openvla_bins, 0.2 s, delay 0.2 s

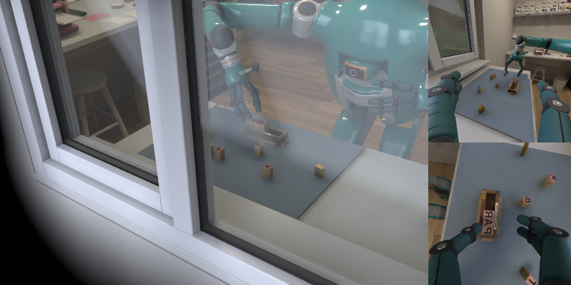R 112 -94 1467, 39 92 11, -53 31 -79, 60, tips 0 -39 145, 12 38 146, -12 38 147. L 403 -121 1223, -94 -6 33, 32 -47 82, 126, tips 0 75 145, 12 -74 147, -12 -74 147. Camera 1521, -5 -86 -50

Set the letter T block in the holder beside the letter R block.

92 129 128 129 160 147 121 128 128 128 128 128 128 128 128 128 128 128 128 128 128 128 255 128 128 128 128 128 128 128 128 128
